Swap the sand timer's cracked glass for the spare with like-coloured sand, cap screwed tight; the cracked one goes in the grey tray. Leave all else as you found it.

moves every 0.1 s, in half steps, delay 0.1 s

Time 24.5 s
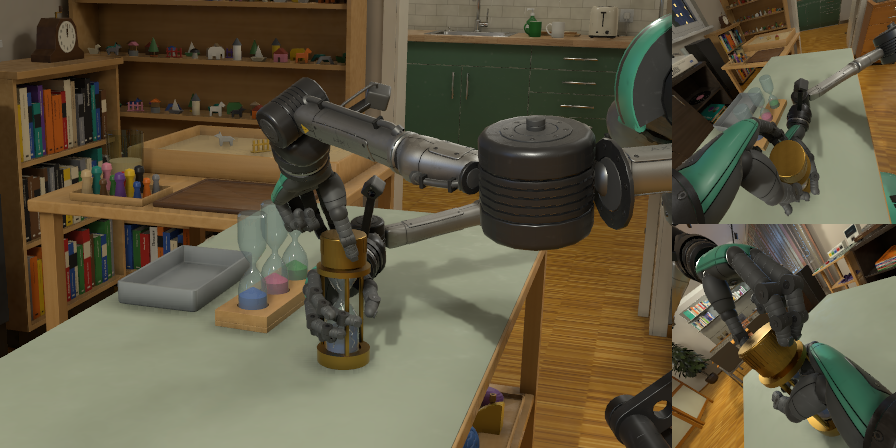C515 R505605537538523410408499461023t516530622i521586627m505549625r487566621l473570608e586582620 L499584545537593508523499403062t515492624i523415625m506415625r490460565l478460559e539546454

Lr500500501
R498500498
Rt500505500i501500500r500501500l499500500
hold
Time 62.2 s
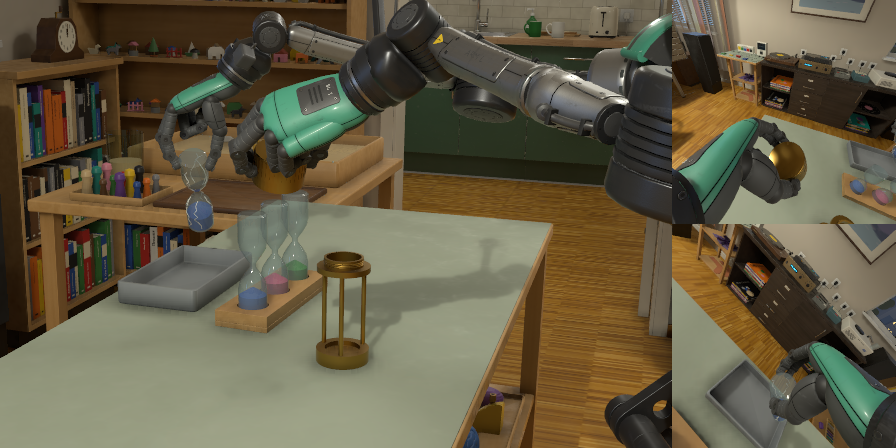C515 R443576613493600505401493512034t515521624i524568625m506571625r490542556l478542551e554545612 L483551509479573565595500531050t515486624i524421625m506421625r490457556l478459551e556532410

R482540527509510504500
R491522514505506503500
R497508503503502503500
hold
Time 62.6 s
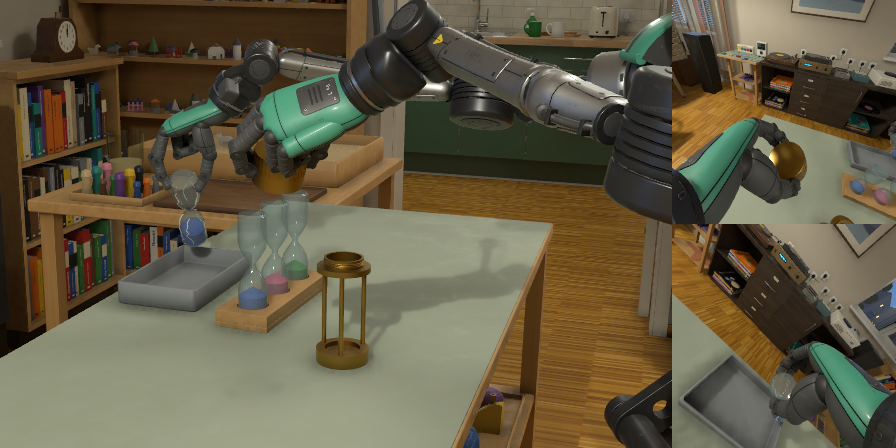C515 R440582617492599509402490517034t515521624i524568625m506571625r490542556l478542551e552546610 L483551509479573565595500531050t515486624i524421625m506421625r490457556l478459551e556532410

R502498500
hold
hold
R502516498500502500500e503500503
R503534497500504500500
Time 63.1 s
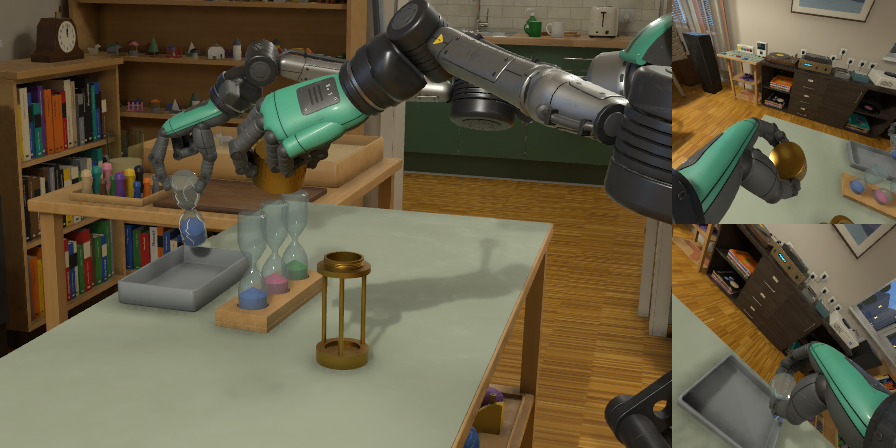C515 R440583617491599510402490517034t515521624i524568625m506571625r490542556l478542551e553546611 L483551509479573565595500531050t515486624i524421625m506421625r490457556l478459551e556532410

R503542497498506502500
R503546495498506502500
R501540488500504500500
R499534479
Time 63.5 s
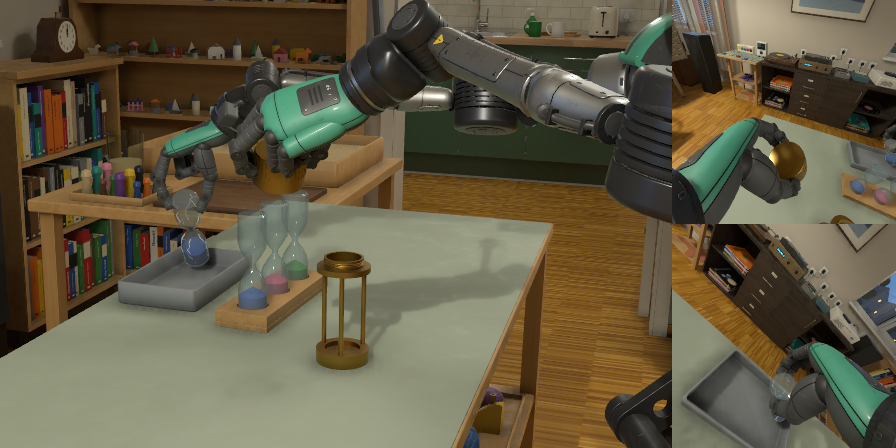C515 R441592616491599509403490521034t515521624i524568625m506571625r490542556l478542551e554550611 L483551509479573565595500531050t515486624i524421625m506421625r490457556l478459551e556532410

R494532472502502498500
R489536467504502499500
R488544464506500499500
R487552466504500499500
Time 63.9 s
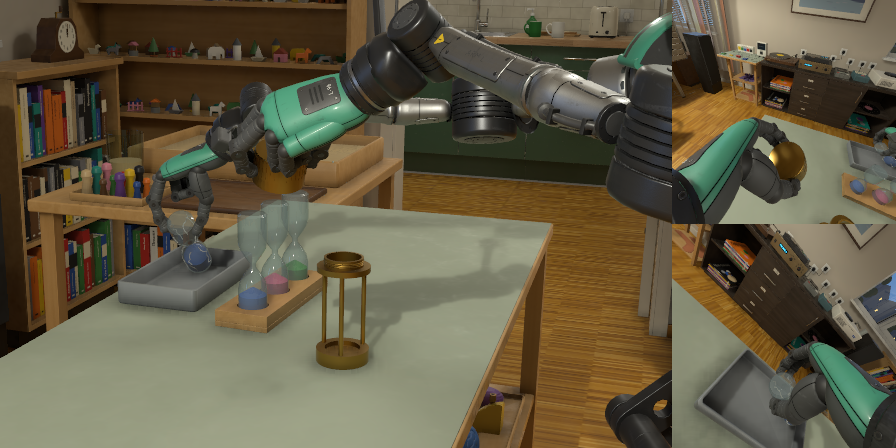C515 R439599611492599511403490522034t515521624i524568625m506571625r490542556l478542551e552552607 L483551509479573565595500531050t515486624i524421625m506421625r490457556l478459551e556532410

R488552473504500499500
R491548477504500501500
R494542482504500501500
R494534488
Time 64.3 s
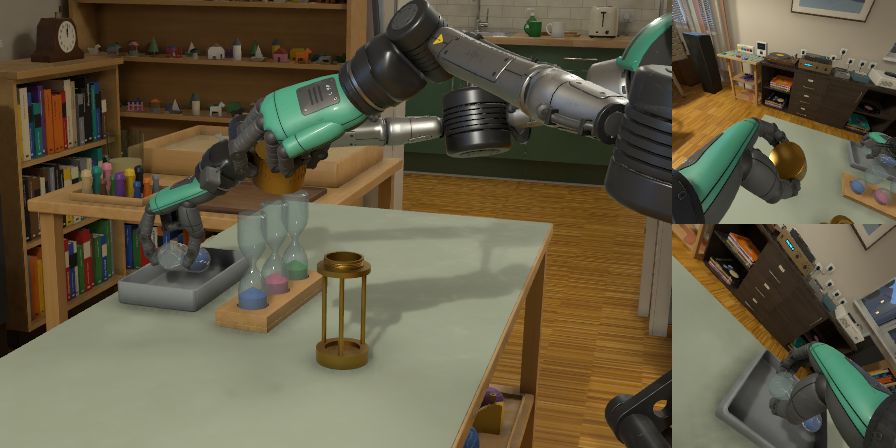C515 R437611604493599515403490521034t515521624i524568625m506570625r490542556l478542551e548557599 L483551509479573565595500531050t515486624i524421625m506421625r490457556l478459551e556532410

R495526493
R497518495500500500500
R498508498
R500502500
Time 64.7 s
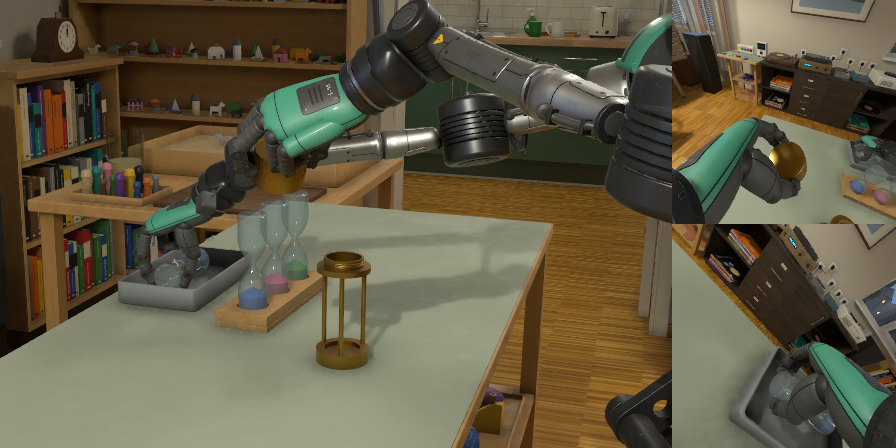C515 R436616603493599516403490521033t515521624i524568625m506570625r490542556l478542551e547558595 L483551509479573565595500531050t515486624i524421625m506421625r490457556l478459551e556532410

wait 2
Rt502516496i498493498m500494498
R500496500t501506499i499498499m500498499
R502492500t500499500i500501500m500501500
R502486500t500498500i501501500m500501500
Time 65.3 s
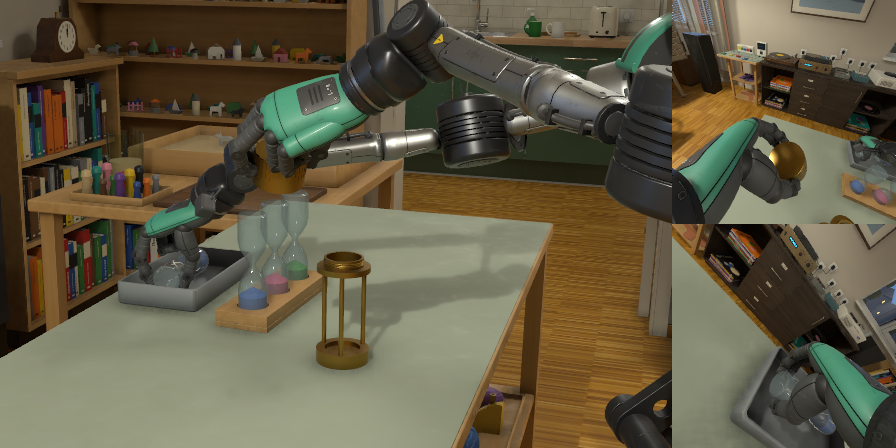C515 R436617603493598516403490521034t515521624i523569625m506570624r490542556l478542551e547558595 L483551509479573565595500531050t515486624i524421625m506421625r490457556l478459551e556532410

R504474499t500498500i501501500m500502500 L502498500
R504460499t500498500i500502500m500502500 Lt503480497
R502444498t500495500i500507500m500505500r500499502l500499501e501476521
R500430500t500489500i500514500m500511500r500497503l501497503e500468518
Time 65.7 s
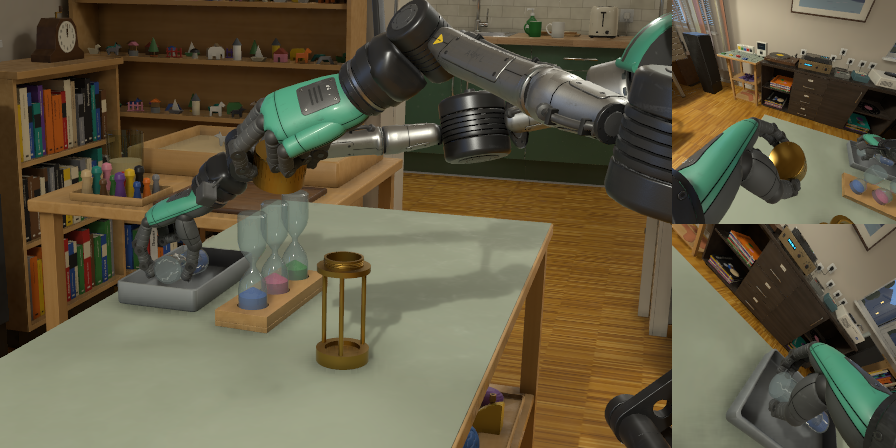C515 R436610603493598516403490521040t515517624i524571625m506573625r490542556l478542551e548555599 L483551509479573565595500531050t515486624i524421625m506421625r490457556l478459551e556532410

R500414500t500487500i500515500m500513501r500499506l500499504
R502402500t500492500r500499504l501498504
R509398498494498499500t500498500i499504500r500500503l501499505
R520404494486496499500r500501504l501499504
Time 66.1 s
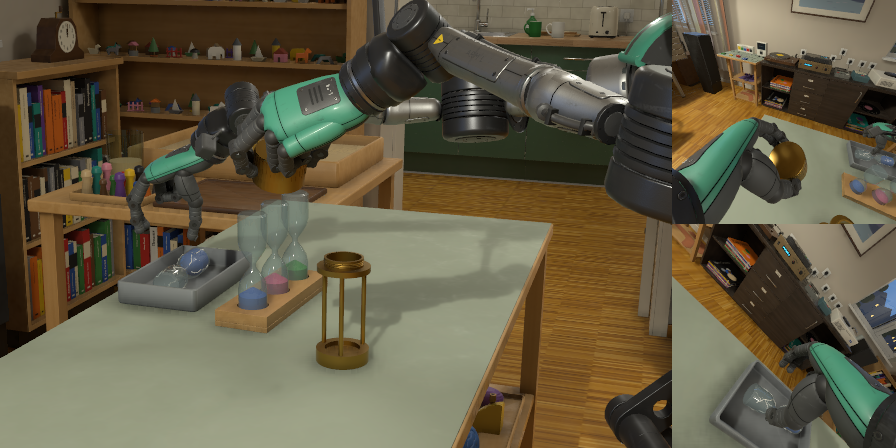C515 R436594603493598516403490521065t515506624i524586625m506585625r490540561l478540554e548549602 L483551509479573565595500531050t516486624i524421625m506421625r490457556l478459551e556532410

R546430486467488499500r500500504l500500504 Lt500480497
R572460479451480497500l500500502
R585482478444478495500e570518579
R588492475439476497500
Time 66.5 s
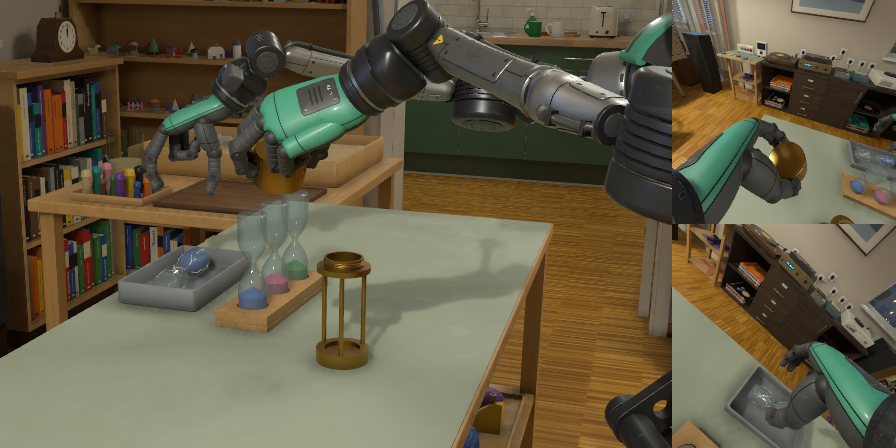C515 R446578599493600493401494514065t515507624i523587625m506587626r490540565l479539559e555547613 L483551509479573565595500531050t515486624i524421625m506421625r490457556l478459551e556532410

R584496474439476497500r500500501
R577498476446478496500
R560498481458484497500
R540500488470490497500
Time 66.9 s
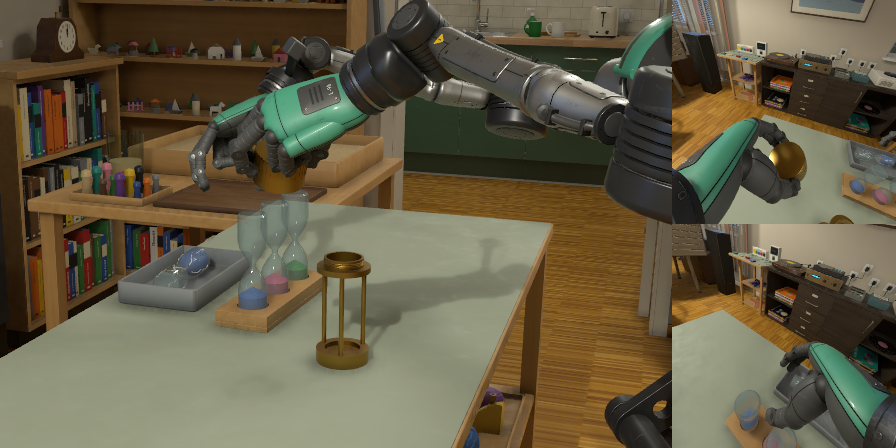C515 R464576592500588453400499499065t515507624i523587625m506587626r491540566l479539559e570552626 L483551509479573565595500531050t515486624i524421625m506421625r490457556l478459551e556532410

R520502494
R507502497494498499500
R500500498
hold
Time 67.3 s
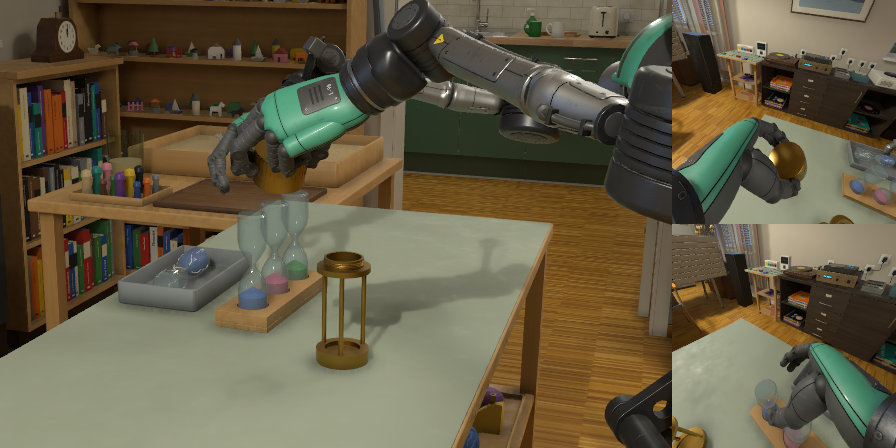C515 R469576590503581442400499494065t515507624i523587625m506587626r491540566l479539559e574554629 L483551509479573565595500531050t515486624i524421625m506421625r490457556l478459551e556532410

R500502498t500503500i500497500m500497500
R502510492t500505500i500495500m500495500
R501520486t500505500i500495500m500495500
R501530478t500505500i500495500m500495500
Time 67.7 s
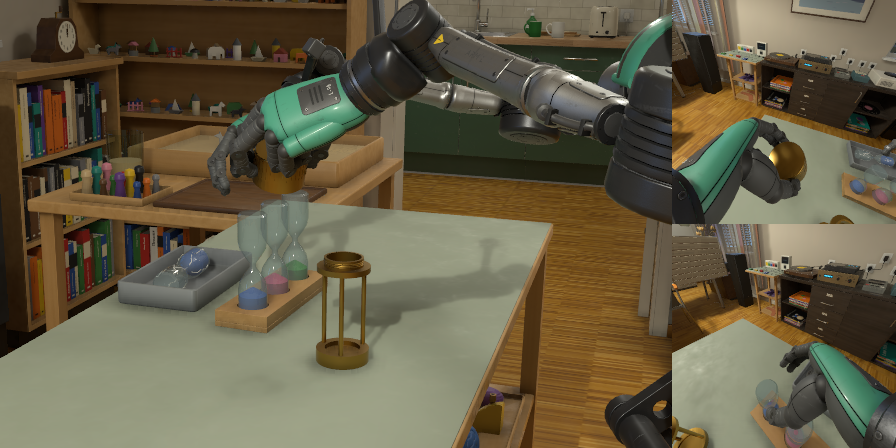C515 R469577589503581442400500494060t515509624i523584625m506584626r491540566l479539559e574554628 L483551509479573565595500531050t515486624i524421625m506421625r490457556l478459551e556532410

R502536474t500504500i500495500m500495500
R503534476t500504500i500495500m500495500
R502526482t500504500i500495500m500494500
R501518488t500504500i500495500m500494500
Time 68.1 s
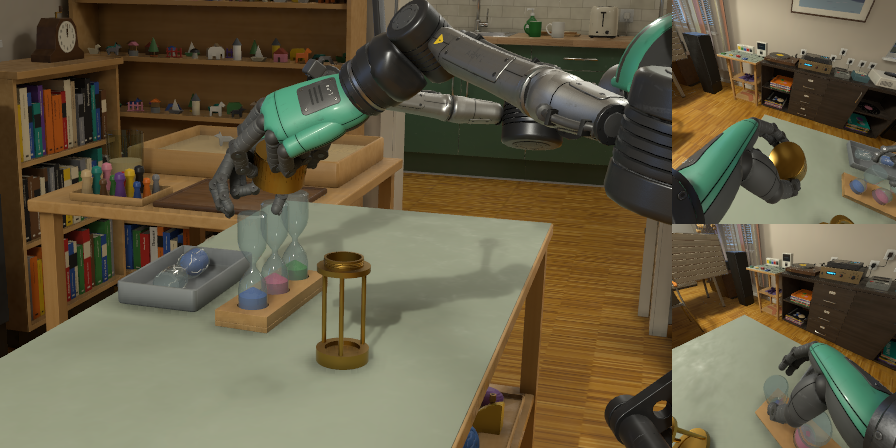C515 R469584584503581442400500494049t515514624i523578625m506578626r491540566l479539559e575557628 L483551509479573565595500531050t515486624i524421625m506421625r490457556l478459551e556532410

R500508492t500504500i500495500m500494500
R501504496t500504500i500495500m500494500
Rt500504500i500496500m500494500
Rt500499500i500495500m500500499
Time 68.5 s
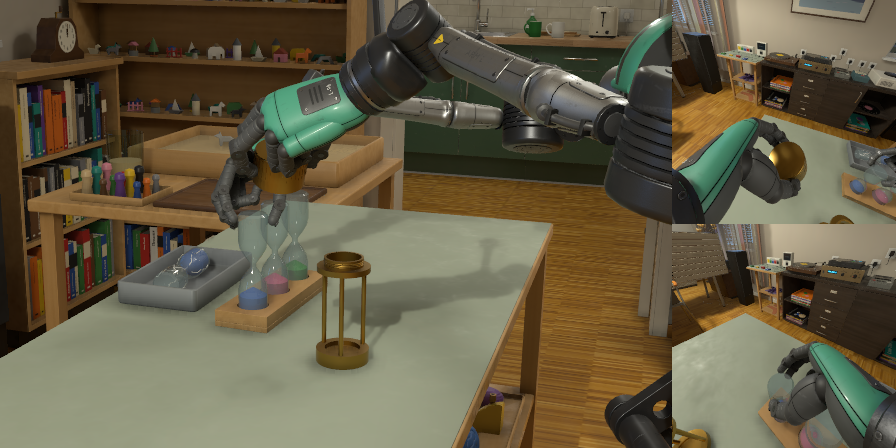C515 R469586582503581442400500494039t515518624i523572625m506571626r491540566l479539559e575558628 L483551509479573565595500531050t515486624i524421625m506421625r490457556l478459551e556532410

Ri500495500
Rt500502500i501500500m500498499
Rt501512498i500498499m500494499r500500499l500500499
R500498500t501519497i499495499m500490498r500500497l501500497
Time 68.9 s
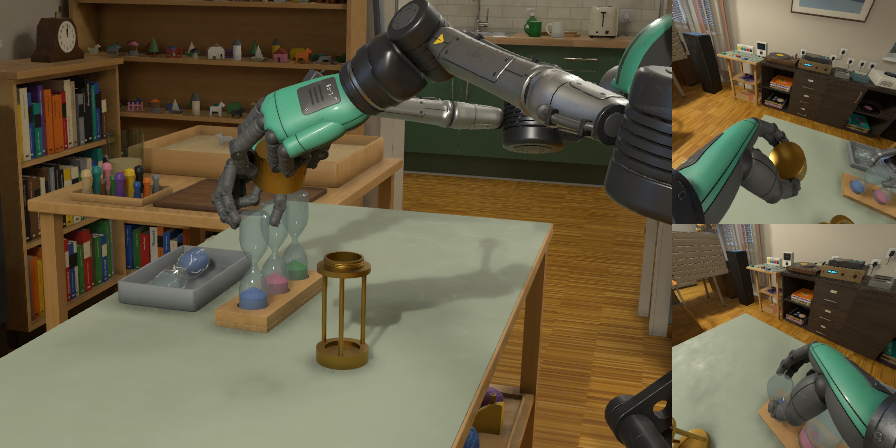C515 R469587582503581442400500494038t515517625i524569626m506570625r491540566l479539559e575558628 L483551509479573565595500531050t515486624i524421625m506421625r490457556l478459551e556532410

R500490500t501515497m500492498
R502478500t501515497i499493498m500491497r500500497
R502462500t501515497r500500497l500500497
R503448497t501516497m499490497
